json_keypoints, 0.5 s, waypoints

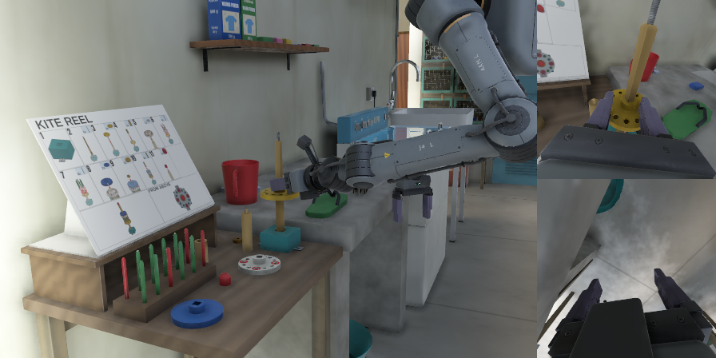R 388 51 703, 0 0 -100, 0 -100 0, 94. L 262 515 876, 93 28 -26, 29 -96 0, 46. Base. Camera -897 925 1147, 93 -30 -21, -31 -95 -3
{"right": {"points": [388.0, 50.9, 823.5, 388.0, 107.8, 703.4, 388.0, -6.2, 703.6]}, "left": {"points": [150.4, 481.7, 907.0, 271.0, 483.5, 876.3, 252.1, 546.6, 876.3]}, "base": [0.0, 0.0, 0.000]}

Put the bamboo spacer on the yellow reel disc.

{"right": {"points": [388.5, 51.5, 823.6, 388.5, 108.4, 703.6, 388.5, -5.6, 703.7]}, "left": {"points": [143.8, 606.7, 891.2, 255.3, 650.3, 855.8, 212.8, 704.4, 855.2]}, "base": [-0.2, 0.0, 0.000]}
